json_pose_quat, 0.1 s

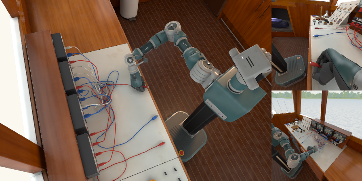R 219 -390 818, -37 37 -85, 67 74 3, 3, tips 18 32 107, 18 58 109, 7 44 74, -10 40 66, -21 39 60. Base. Camera 740 -7 1985, -35 -30 -89, -77 64 8
{"arm": {"position": [0.219, -0.390, 0.818], "rotation": [0.249, -0.344, -0.899, -0.111], "gripper": 0.003, "thumb": [0.018, 0.032, 0.107], "index": [0.018, 0.058, 0.109], "middle": [0.007, 0.044, 0.074], "ring": [-0.010, 0.040, 0.066], "little": [-0.021, 0.039, 0.060]}, "base": [0.000, 0.000, 0.000]}

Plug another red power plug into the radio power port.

{"arm": {"position": [0.219, -0.390, 0.819], "gripper": 0.000, "thumb": [0.018, 0.039, 0.104], "index": [0.020, 0.051, 0.105], "middle": [0.007, 0.044, 0.072], "ring": [-0.010, 0.040, 0.064], "little": [-0.021, 0.039, 0.058]}}
